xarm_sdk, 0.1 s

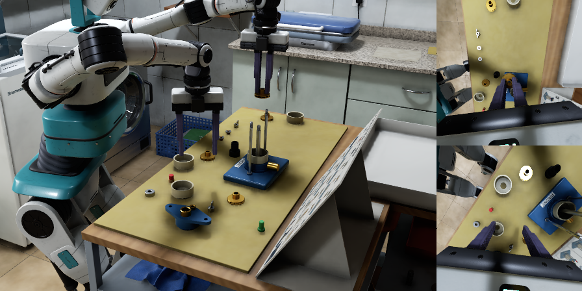R 409 -155 119, 0 0 -100, 98 21 0, 77. L 561 65 225, 0 0 -100, 99 -14 0, 17. Base. Camera 642 -1380 713, -13 90 -42, 99 15 1
right.set_servo_cartesian([409.3, -154.9, 119.3, 180.0, 0.3, 102.3])
right.set_gripper_position(508)
left.set_servo_cartesian([560.6, 64.5, 224.8, -180.0, 0.2, 81.9])
left.set_gripper_position(112)
base.move(0.0, 0.0, 0.0)

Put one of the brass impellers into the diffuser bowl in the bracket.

right.set_servo_cartesian([409.3, -155.9, 119.2, 179.9, 0.2, 102.3])
left.set_servo_cartesian([560.2, 63.1, 224.8, -179.9, 0.1, 81.9])
left.set_gripper_position(0)
base.move(0.0, 0.0, -3.7)
